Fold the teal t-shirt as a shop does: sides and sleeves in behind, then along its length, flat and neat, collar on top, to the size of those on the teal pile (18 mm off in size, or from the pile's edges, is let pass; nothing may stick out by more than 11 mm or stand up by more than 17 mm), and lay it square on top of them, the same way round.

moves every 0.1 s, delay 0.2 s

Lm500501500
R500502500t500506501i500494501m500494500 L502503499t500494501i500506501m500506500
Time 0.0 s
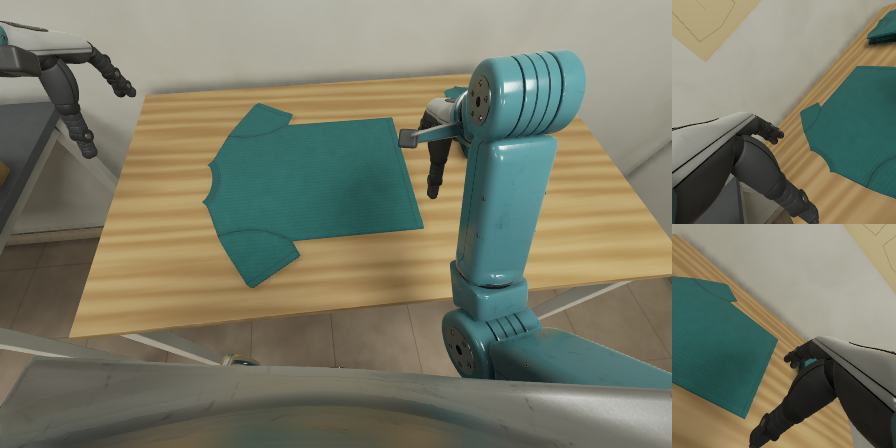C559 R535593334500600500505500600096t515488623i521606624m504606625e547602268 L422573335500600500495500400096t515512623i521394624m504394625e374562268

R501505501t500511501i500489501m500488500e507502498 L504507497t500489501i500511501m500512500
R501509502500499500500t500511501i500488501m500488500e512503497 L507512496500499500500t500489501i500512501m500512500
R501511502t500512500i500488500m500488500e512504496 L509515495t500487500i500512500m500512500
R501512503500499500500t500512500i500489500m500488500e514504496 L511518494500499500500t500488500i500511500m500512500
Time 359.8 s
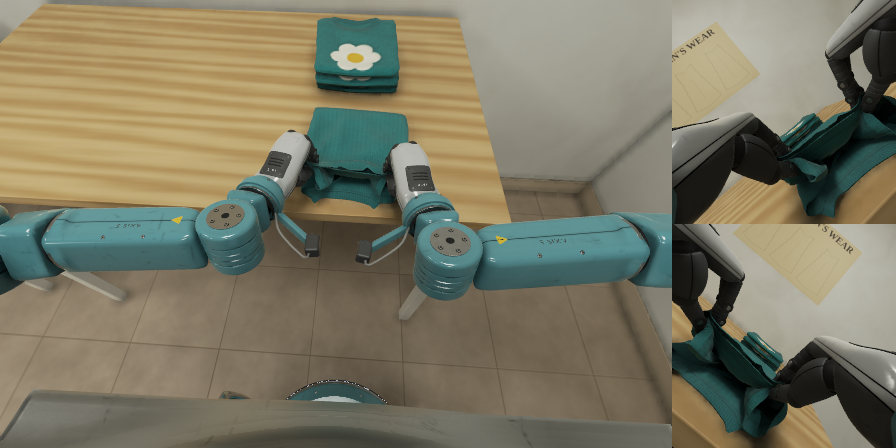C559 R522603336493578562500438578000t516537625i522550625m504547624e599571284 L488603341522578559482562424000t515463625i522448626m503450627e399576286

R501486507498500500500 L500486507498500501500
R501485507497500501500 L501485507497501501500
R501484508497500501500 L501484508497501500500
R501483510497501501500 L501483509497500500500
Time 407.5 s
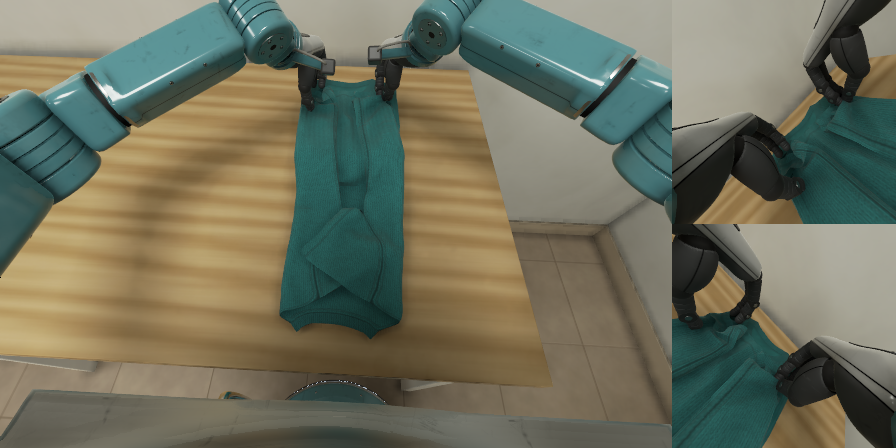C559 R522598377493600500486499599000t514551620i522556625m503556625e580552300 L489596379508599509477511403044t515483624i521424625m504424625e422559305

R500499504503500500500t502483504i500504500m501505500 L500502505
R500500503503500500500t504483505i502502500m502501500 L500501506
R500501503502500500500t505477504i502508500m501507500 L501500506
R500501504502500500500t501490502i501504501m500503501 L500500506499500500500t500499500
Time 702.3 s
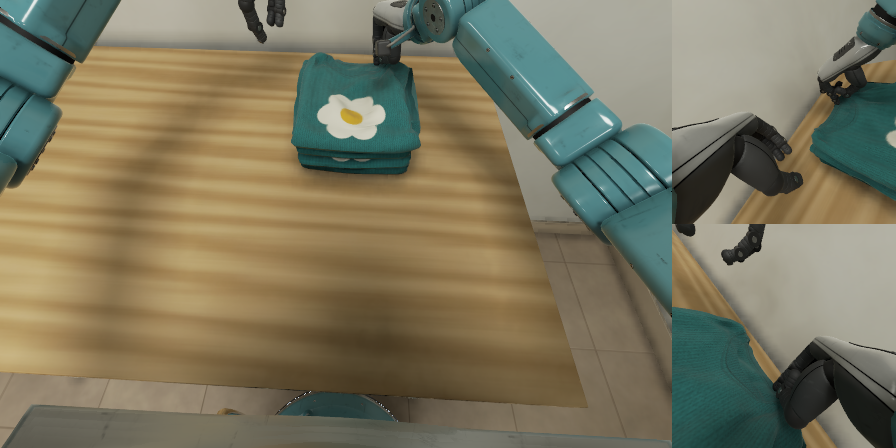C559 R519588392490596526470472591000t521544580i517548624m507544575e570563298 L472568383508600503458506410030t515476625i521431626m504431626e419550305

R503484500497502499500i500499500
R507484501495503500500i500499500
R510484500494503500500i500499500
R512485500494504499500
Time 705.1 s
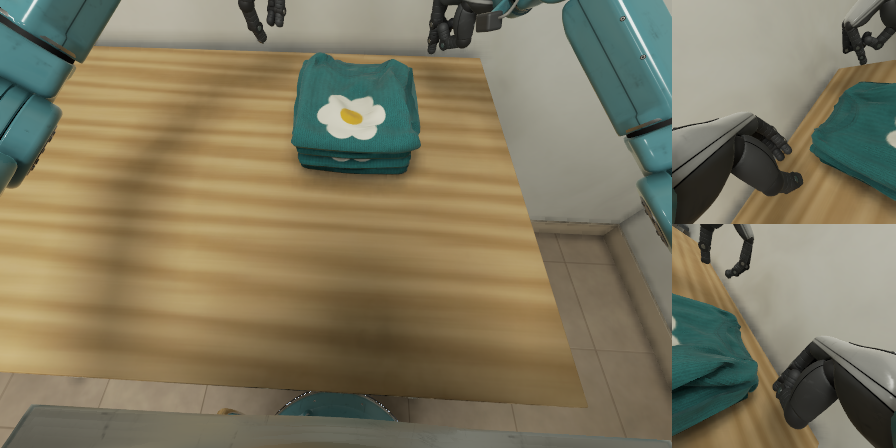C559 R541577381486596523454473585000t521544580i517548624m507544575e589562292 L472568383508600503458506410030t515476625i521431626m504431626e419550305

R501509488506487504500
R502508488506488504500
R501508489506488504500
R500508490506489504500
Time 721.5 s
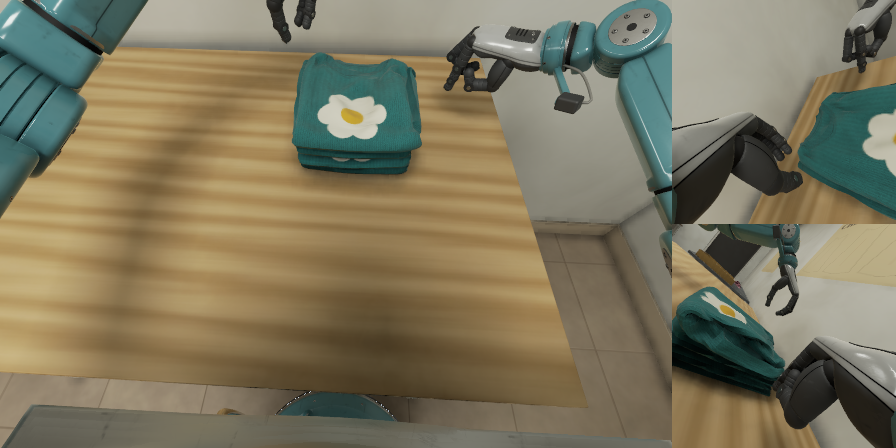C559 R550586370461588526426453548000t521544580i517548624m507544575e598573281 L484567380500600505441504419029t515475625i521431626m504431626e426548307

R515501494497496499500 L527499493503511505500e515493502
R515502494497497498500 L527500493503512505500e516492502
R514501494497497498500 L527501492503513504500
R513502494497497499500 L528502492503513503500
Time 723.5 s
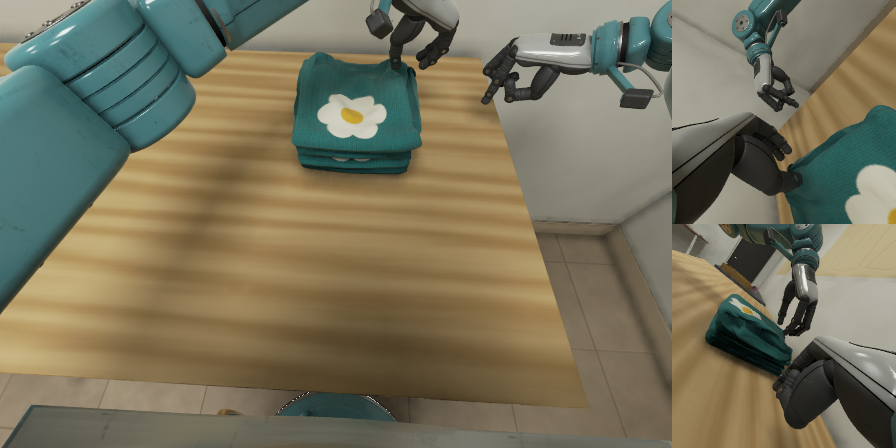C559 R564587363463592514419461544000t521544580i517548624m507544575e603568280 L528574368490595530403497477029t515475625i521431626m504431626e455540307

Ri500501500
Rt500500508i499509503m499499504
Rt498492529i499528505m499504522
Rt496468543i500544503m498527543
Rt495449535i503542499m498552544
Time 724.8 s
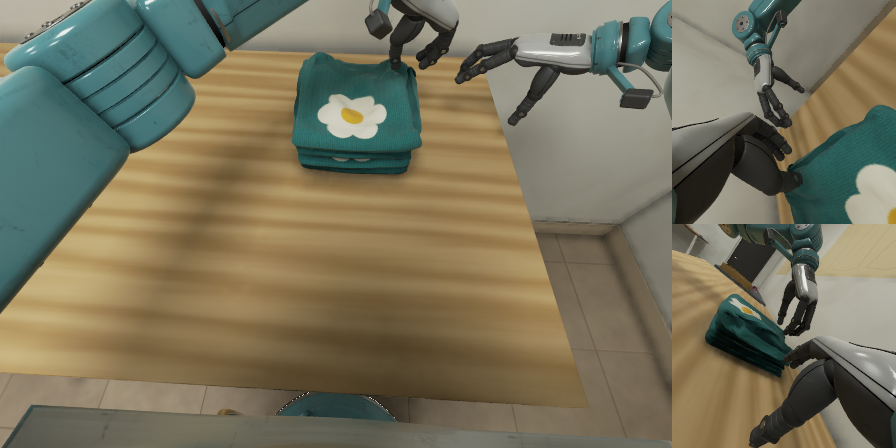C559 R564587363463592514419461544096t515488623i521606624m504606625e603568280 L528574368490595530403497477029t515475625i521431626m504431626e455540307

L500506500e497498500
L500508500e497497501
L500509500e497500500
L500510500e498502500
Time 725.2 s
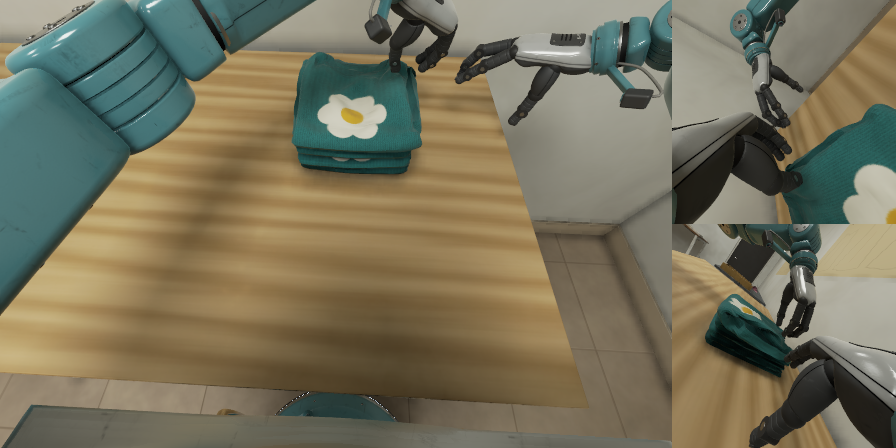C559 R564587363463592514419461544096t515488623i521606624m504606625e603568280 L528576368490595530403497477029t515475625i521431626m504431626e454540307

L501510500e498502499
L500511500e497502500
L500510500e497501500
L500508500e497500499
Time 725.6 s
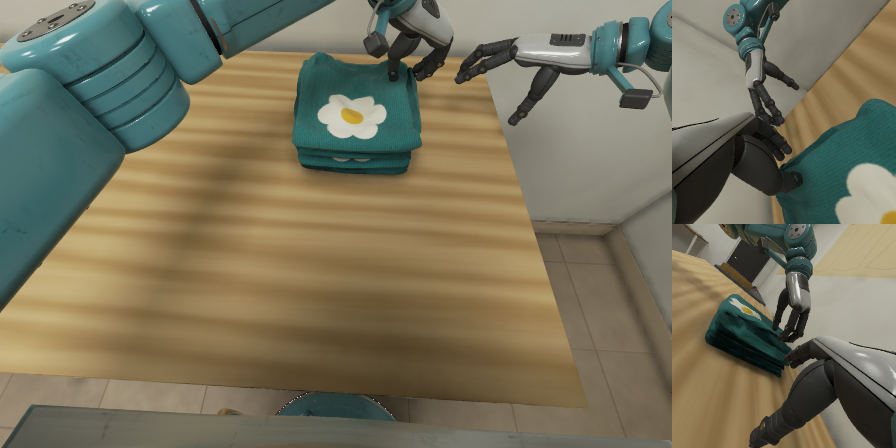C559 R564587363463592514419461544096t515488623i521606624m504606625e603568280 L528580368490595530403497477029t515475625i521431626m504431626e453540307

L500506500e498499499
L500506500e498499499
hold
L500501500
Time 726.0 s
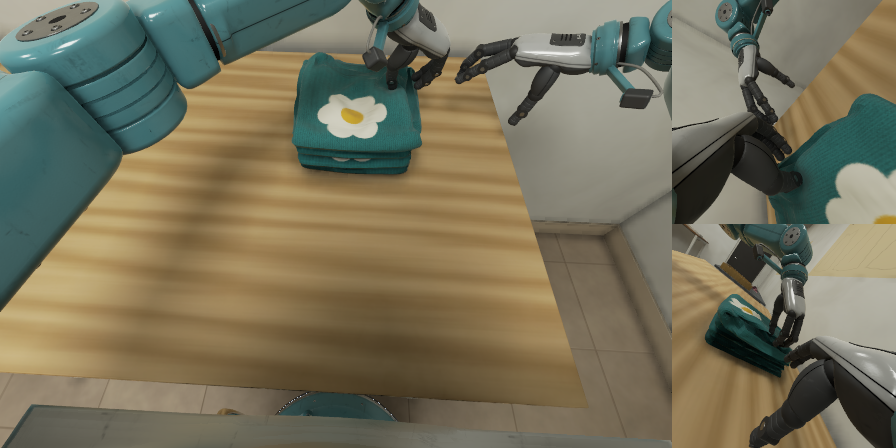C559 R564587363463592514419461544096t515488623i521606624m504606625e603568280 L528584368490595530403497477029t515475625i521431626m504431626e453541307

hold
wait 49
L499500500t500497499i500502499m500501499
L498500500t501490498i500507499m500504499
L497500499t500495500i500505500m500505500
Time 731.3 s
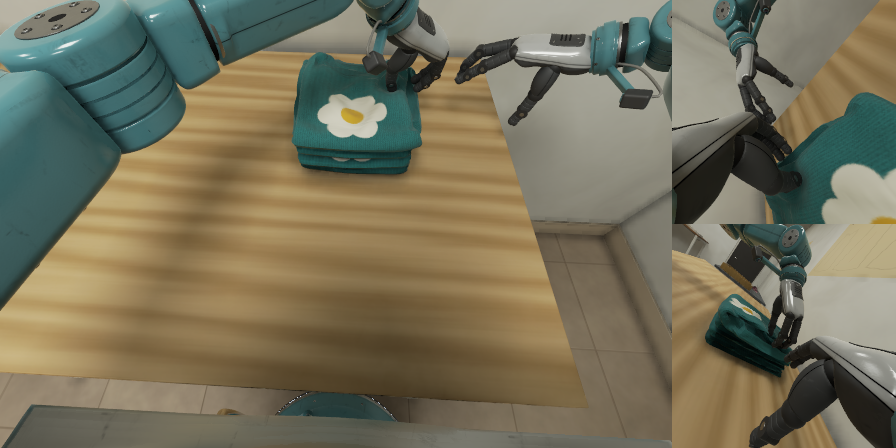C559 R564587363463592514419461544096t515488623i521606624m504606625e603568280 L528584368490595530403497477029t515475625i521431626m504431626e453540307

L497500499t501488497i500507498m500504499
L497500499t502476491i499515495m500509497
L497500499t503470487i499519493m500510496
L497500500t504471485i499519492m500511496
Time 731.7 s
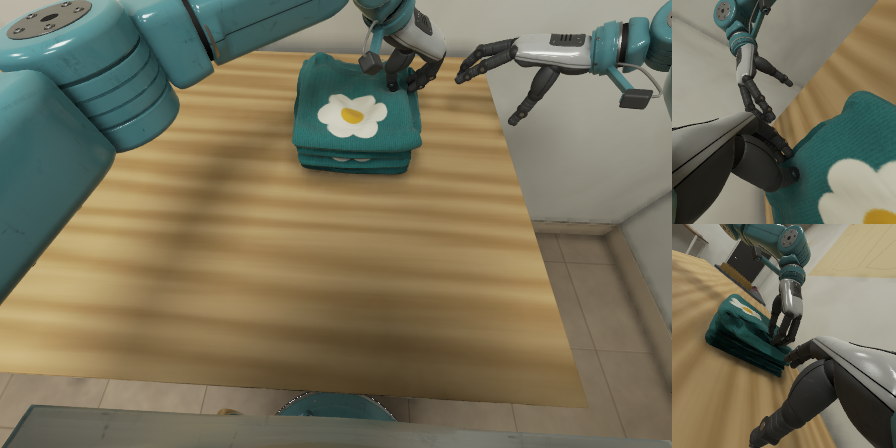C559 R564587363463592514419461544096t515488623i521606624m504606625e603568280 L527584368490595530403497477013t516465623i521438624m504436625e451540308

L497500500i500518492m501508497
Lt504476486i500520491m501506498
Lt504478488i500521491
Lt501479489i496519492m500503500
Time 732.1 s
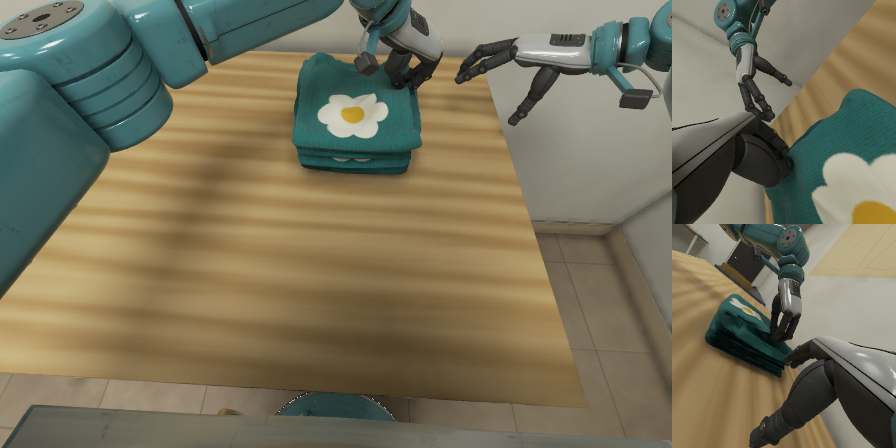C559 R564587363463592514419461544096t515488623i521606624m504606625e603568280 L526584368490595530403497477000t516453619i520443623m504447621e450541308

Lt501476487i495521491m500503500
L500500500t502476486i496522490m500503500
Lt503475485i497524489m500504499
Lt503474485
Lm500503499
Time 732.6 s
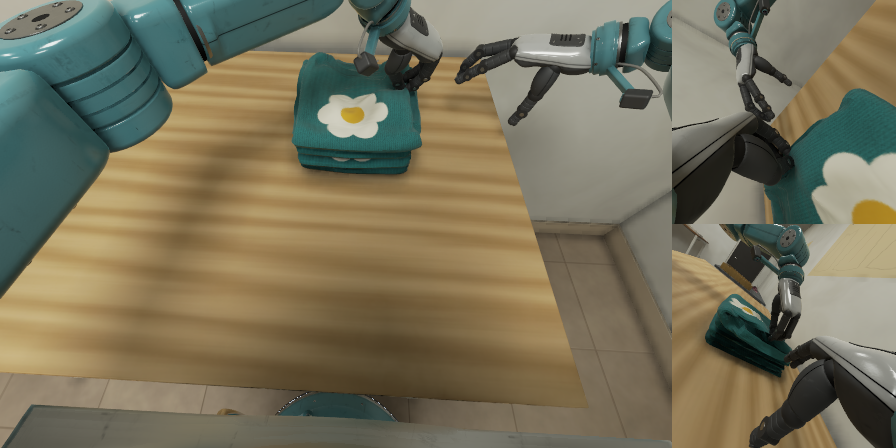C559 R564587363463592514419461544096t515488623i521606624m504606625e603568280 L526584368490595530403497477000t518452620i522443624m505451620e449541308

Lt503473484i497525488m500503499
hold
Li498526487
Lt503472483i497526487m500503498
hold
hold
Li498527487m500503499
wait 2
Lt504471483
Li498527486m500503498
hold
Lt504471482
Li498528486
hold
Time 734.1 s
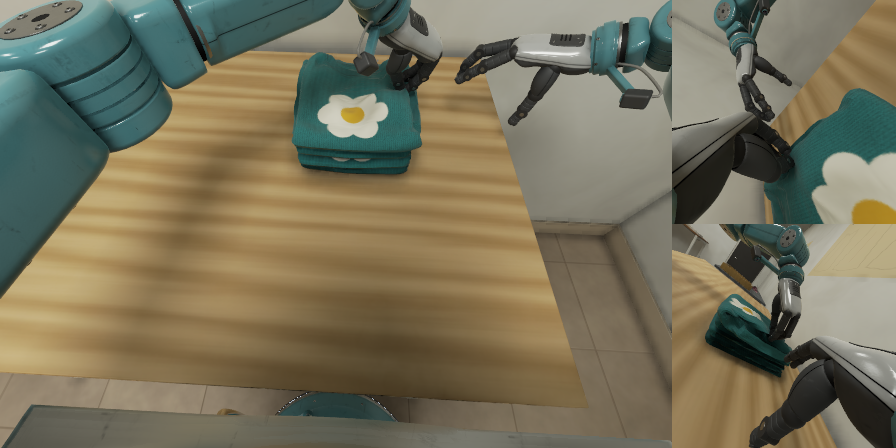C559 R564587363463592514419461544096t515488623i521606624m504606625e603568280 L526584368490595530403497477000t517452621i521443625m504454620e449541308

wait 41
L499499500
L499497500
L499495500
L498494500
L497493500
L497493500
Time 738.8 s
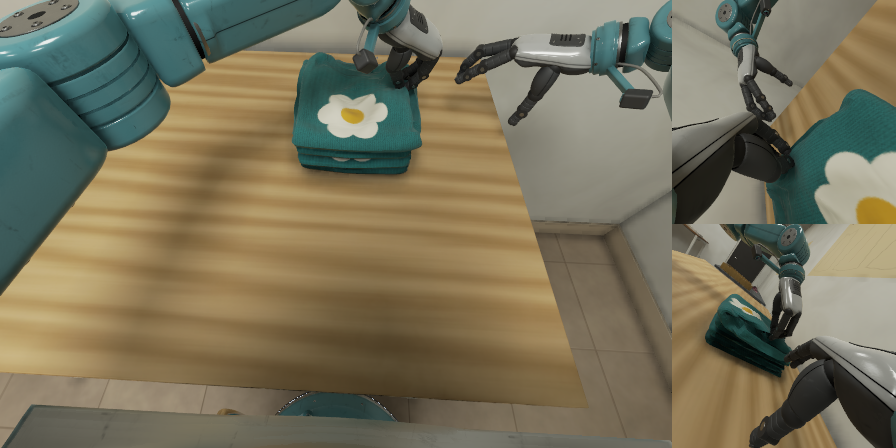C559 R564587363463592514419461544096t515488623i521606624m504606625e603568280 L526584368490595530403497477000t517452621i521443626m504454620e449540308

L497492501
L496492501
L495491500
L495491500
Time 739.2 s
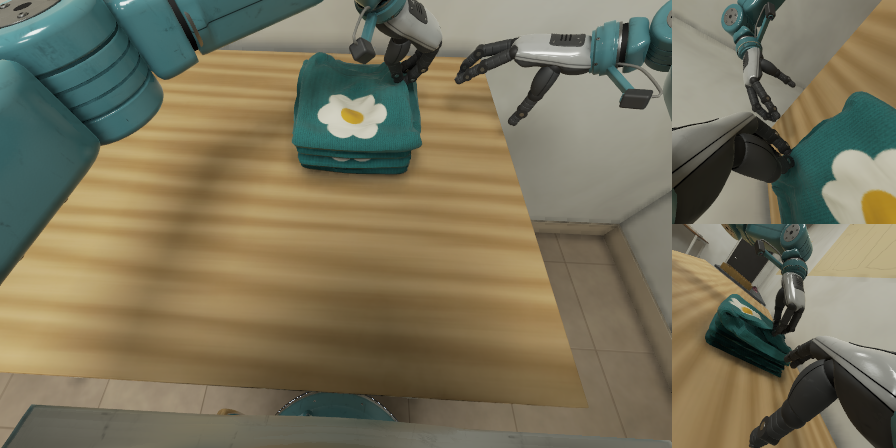C559 R564587363463592514419461544096t515488623i521606624m504606625e603568280 L524580368490595530403497477000t517452621i521443626m504454620e448539308

L495491500
L495491501
L494492501
L494492501
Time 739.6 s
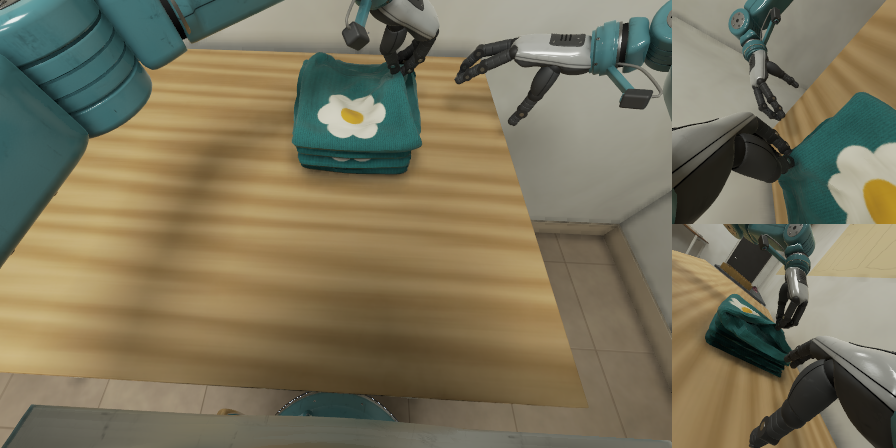C559 R564587363463592514419461544096t515488623i521606624m504606625e603568280 L522576368490595530403497477000t517452621i521443626m504454620e446537309

L495493500
L495493500
L495494500
L495495501
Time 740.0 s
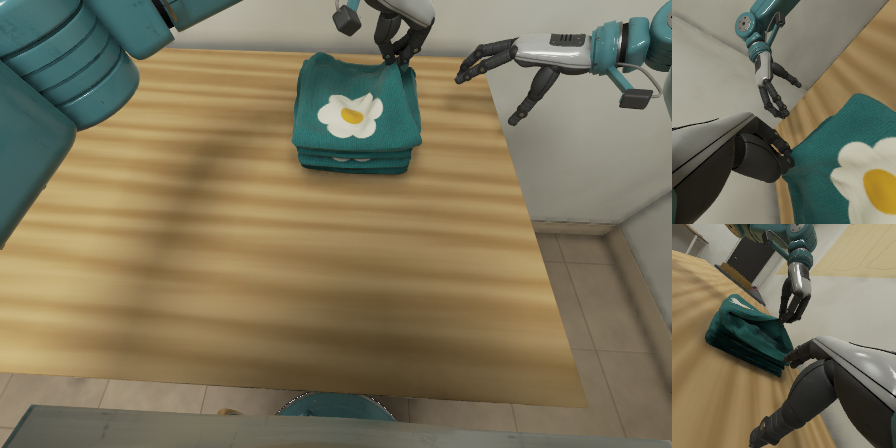C559 R564587363463592514419461544096t515488623i521606624m504606625e603568280 L520573368490595530403497477000t517452621i521443626m504454620e444535309

L496496501
L497497500
hold
L500500500
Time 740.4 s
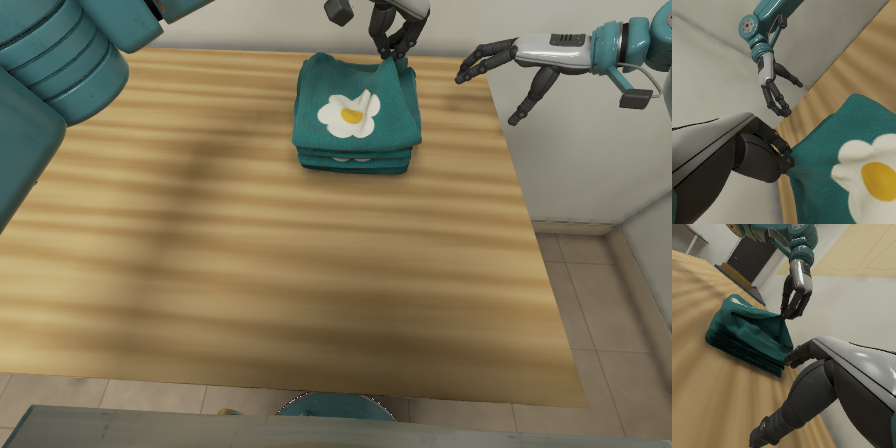C559 R564587363463592514419461544096t515488623i521606624m504606625e603568280 L518571368490595530403497477000t517452621i521443626m504454620e442534309

hold
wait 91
R498500501500499500500
R495500501
R492500501500499500500
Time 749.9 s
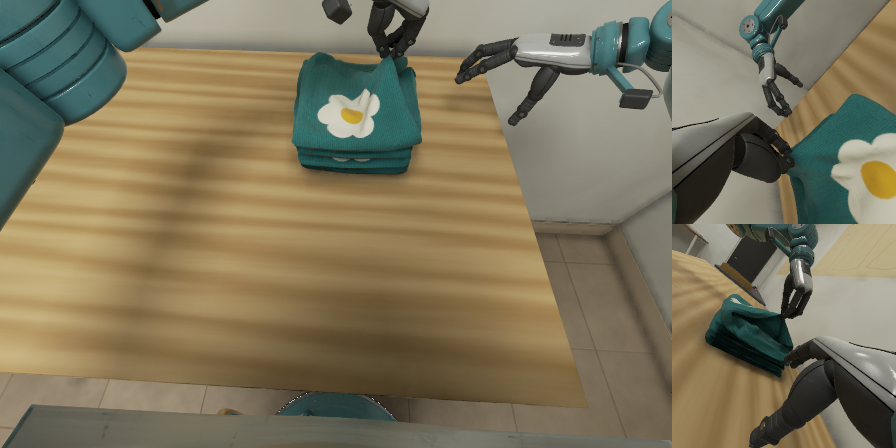C559 R564587363463592514419461544096t515488623i521606624m504606625e603568280 L518570368490595530403497477000t517452621i521443626m504454620e442534309

R491500502500498500500
R490500502500498500500
R488500502500498499500
R487500503500498499500
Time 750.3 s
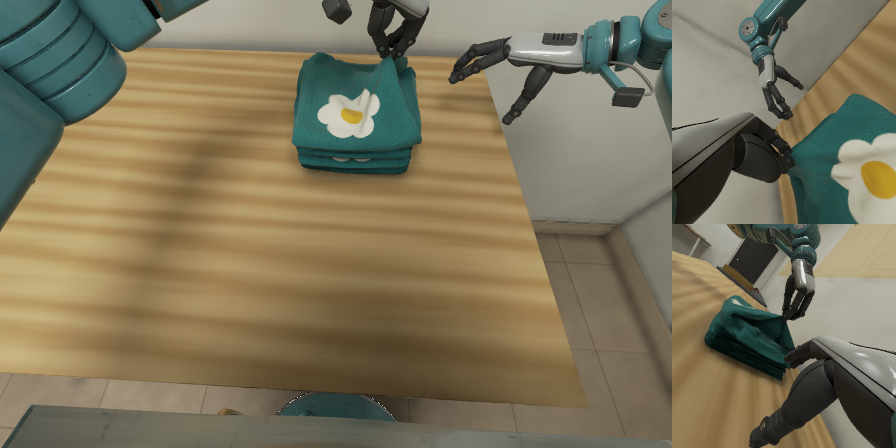C559 R561587364463592513418461542096t515488623i521606624m504606625e601568282 L518570368490595530403497477000t517452621i521443626m504454620e442534309

R486500503500497500500
R485501502500497500500
R485501502500497500500
R485500502501497500500
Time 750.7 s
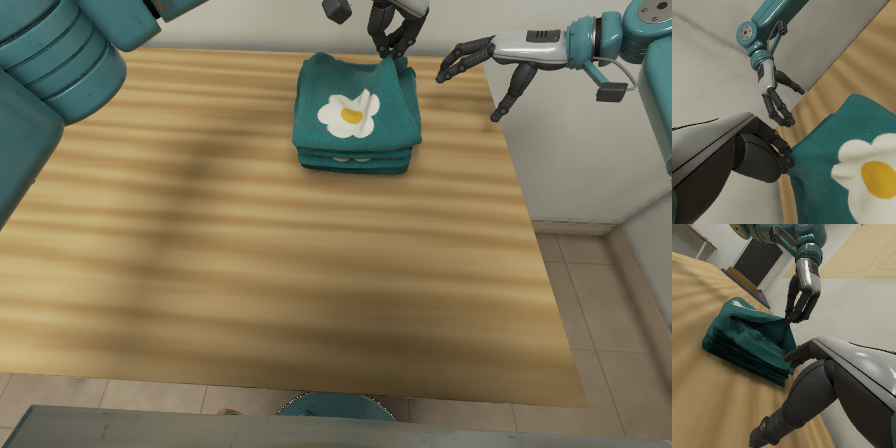C559 R555587365463592512416461539096t515488623i521606624m504606625e598568284 L518570368490595530403497477000t517452621i521443626m504454620e442534309

R485500502
R485501502500499500500
R484502502
R486502501e497500502
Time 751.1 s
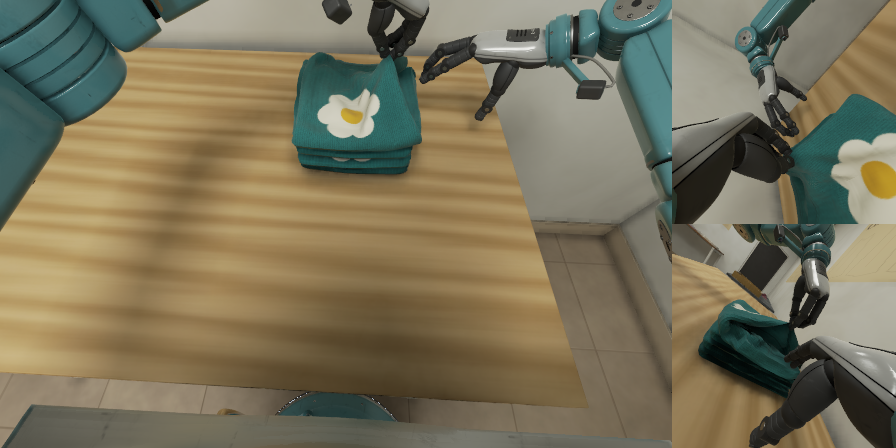C559 R549588366463592511415461535096t515488623i521606624m504606625e595568286 L518570368490595530403497477000t517452621i521443626m504454620e442534309

R489503500
R494505500
R496507500
R498508500
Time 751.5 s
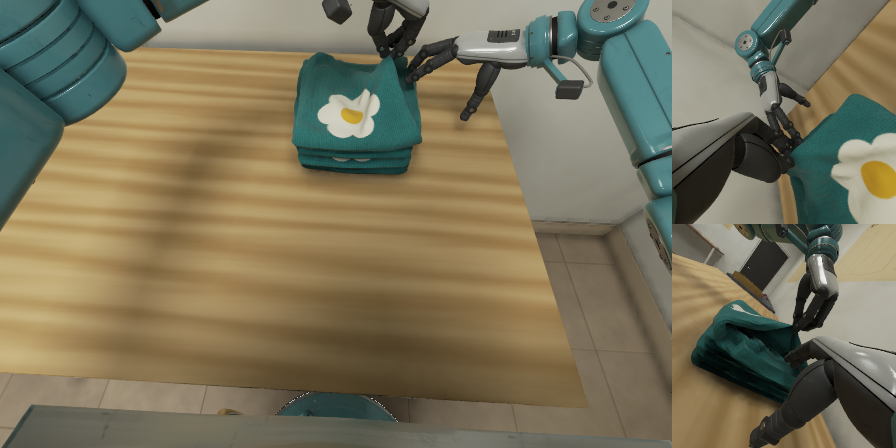C559 R543588366462592511415461535096t515488623i521606624m504606625e593568287 L518570368490595530403497477000t517452621i521443626m504454620e442534309

R499507500
R500504500
R500501500
hold
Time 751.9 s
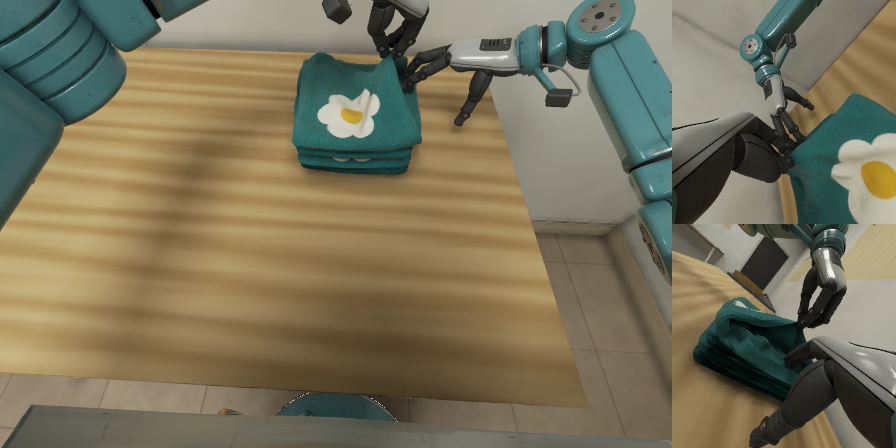C559 R542592366462592510415461535096t515488623i521606624m504606625e592569287 L518570368490595530403497477000t517452621i521443626m504454620e442534309

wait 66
R500502500
R500505500
R500505500
R500504500
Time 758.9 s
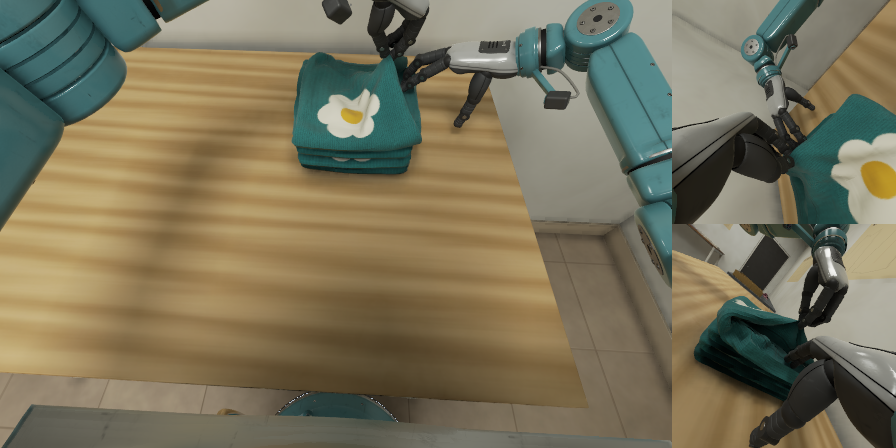C559 R542592366462592511415461535096t515488623i521606624m504606625e592570287 L518570368490595530403497477000t517452621i521443626m504454620e442534309

hold
R500503500
hold
hold
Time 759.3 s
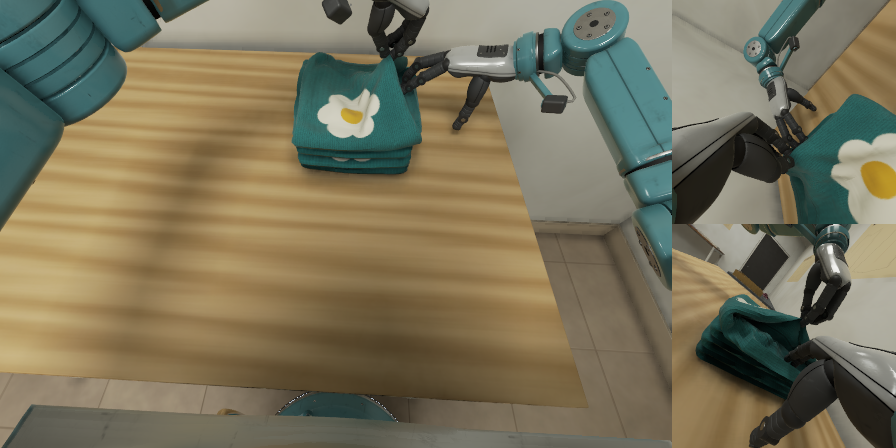C559 R542594366462592511415461535096t515488623i521606624m504607625e591570287 L518570368490595530403497477000t517452621i521443626m504454620e442534309

R499502500
R498502501
R497502502i500499500m500499501
R496502502
R496502502m500499501
